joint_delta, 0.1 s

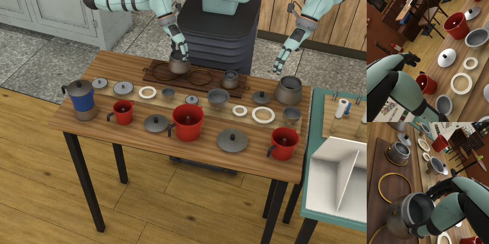R joints 56 53 -52 136 76 -87 63, 380 -66 910, 0 0 -100, 65 76 -1, 57, tips 13 5 105, 18 75 105, 3 75 105. L joints 44 98 -30 123 103 -63 41, 460 315 1011, 0 0 -100, -93 37 0, 81, tips 13 31 89, 18 -110 90, 3 -111 91. Torso joints 226. Base. Camera 1501 292 1788, -66 -20 -73, -28 96 -1

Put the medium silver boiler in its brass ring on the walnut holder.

R545407455466475448570485t501519498i500488499m500494499 L499500500500500502499500t500500500i500500500m500500500 B500500500
